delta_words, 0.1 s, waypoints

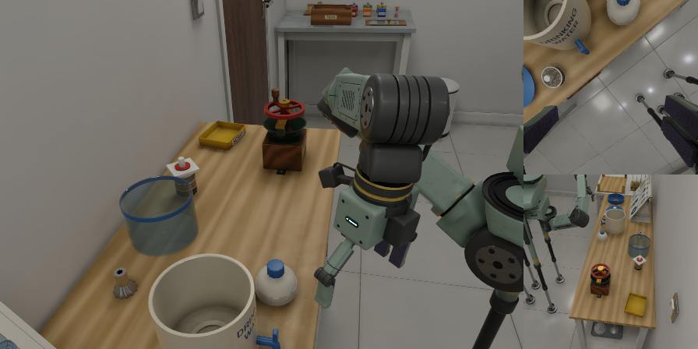R 108 419 377, -9 100 1, 78 7 62, 120. Base. Camera 623, -3 55 84, 100 5 0

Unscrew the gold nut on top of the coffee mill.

R right 0 B496462500
